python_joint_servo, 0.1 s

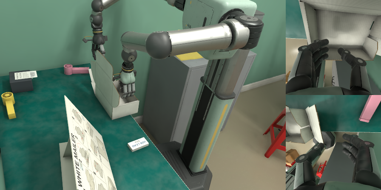R joints 102 62 -127 88 -60 22 -165, 498 -411 947, -7 27 -96, 19 -94 -28, 49, tips 0 -34 145, 23 33 146, 0 33 147, -23 33 147. L joints 84 2 -108 92 -68 -7 -80, 435 -71 905, 1 -7 -100, 19 -98 6, 24, tips 0 21 145, 23 -21 146, 0 -21 147, -23 -21 146. Torso joints 839. Base. Camera 771 906 1622, -34 -75 -57, -93 34 12
right.servo_j([1.779, 1.083, -2.225, 1.532, -1.043, 0.384, -2.880])
right.gripper.move(0.049)
right.move_thumb(0.000, -0.034, 0.145)
right.move_index(0.023, 0.033, 0.146)
right.move_middle(0.000, 0.033, 0.147)
right.move_ring(-0.023, 0.033, 0.147)
left.servo_j([1.461, 0.038, -1.883, 1.602, -1.189, -0.128, -1.393])
left.gripper.move(0.024)
left.move_thumb(0.000, 0.021, 0.145)
left.move_index(0.023, -0.021, 0.146)
left.move_middle(0.000, -0.021, 0.147)
left.move_ring(-0.023, -0.021, 0.146)
torso.move(0.839)
base.move(0.000, 0.000, 0.000)

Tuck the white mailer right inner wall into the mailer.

right.servo_j([1.773, 1.083, -2.229, 1.514, -1.042, 0.383, -2.897])
right.gripper.move(0.050)
right.move_thumb(0.000, -0.035, 0.145)
left.servo_j([1.397, -0.056, -1.966, 1.440, -1.162, -0.123, -1.442])
left.move_thumb(0.000, 0.022, 0.146)
left.move_index(0.023, -0.020, 0.147)
left.move_middle(0.000, -0.020, 0.147)
left.move_ring(-0.023, -0.020, 0.146)
